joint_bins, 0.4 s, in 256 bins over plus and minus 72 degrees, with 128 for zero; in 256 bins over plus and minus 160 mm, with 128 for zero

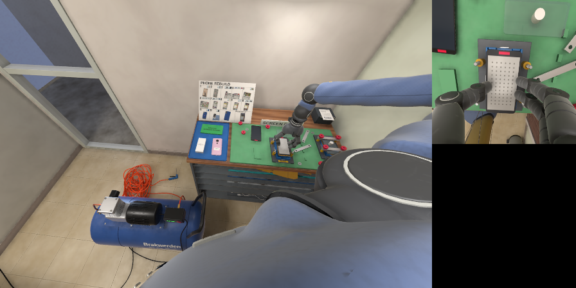R joints 64 90 -94 106 -61 -8 -132, 462 -713 85, 0 0 -100, -56 -83 0, 46, tips 0 -36 177, 15 33 178, -15 33 178. Torso joints 931. Base. Head -28 52. Camera 120 -47 879, 54 -28 -79, -47 -88 0

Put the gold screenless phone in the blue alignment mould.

126 127 127 127 131 127 127 53 128 128 128 128 128 128 128 128 128 128 128 128 128 128 128
